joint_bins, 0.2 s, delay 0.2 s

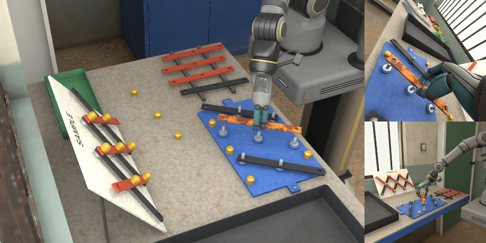R joints -10 15 31 117 5 15 -20, 384 317 65, 0 0 -100, 59 80 0, 14, tips 13 26 104, 21 52 106, 5 53 104. Torso joints 477. Base. Camera 907 1035 830, -31 -68 -66, -92 40 2

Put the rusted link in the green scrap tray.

144 130 124 126 134 126 120 1 128 128 128 128 128 128 128 128 128 128 128 128 128
